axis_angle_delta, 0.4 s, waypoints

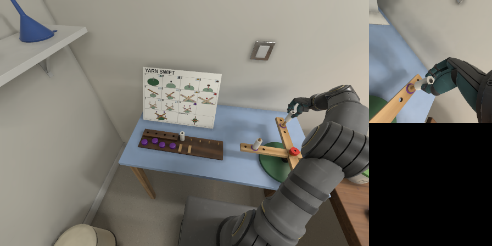R 574 -241 182, 1 -1 -100, 99 15 1, 17, tips 13 24 104, 18 53 105, 3 54 106. Base. Camera 16 171 682, 64 11 -76, 17 -99 0

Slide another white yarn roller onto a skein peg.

position: 0.0 -0.2 -3.7; gripper: 0.1; thumb: 0.1 0.8 -0.2; index: 0.0 -0.4 -0.1; middle: 0.1 -0.3 -0.2
base: 0.0 0.0 0.0
